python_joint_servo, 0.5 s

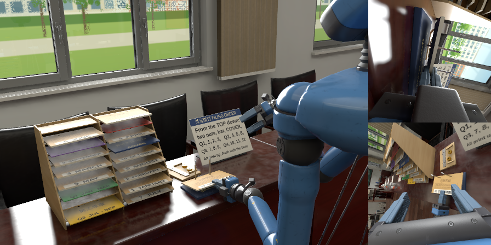R joints 4 32 121 50 -105 -150, 589 -87 1031, 49 70 -51, 25 -68 -69, 94. L joints -25 -3 105 -54 -30 143, 604 70 799, 99 -2 -12, 12 0 99, 5. Torso joints 501. Base. Camera -483 953 1509, 79 -53 -30, -57 -82 -3
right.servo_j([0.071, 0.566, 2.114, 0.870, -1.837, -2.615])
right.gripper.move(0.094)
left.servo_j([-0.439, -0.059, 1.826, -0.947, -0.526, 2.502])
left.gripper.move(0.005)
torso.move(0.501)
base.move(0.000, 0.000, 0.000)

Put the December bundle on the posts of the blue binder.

left.servo_j([-0.439, -0.058, 1.828, -0.943, -0.527, 2.498])
left.gripper.move(0.027)
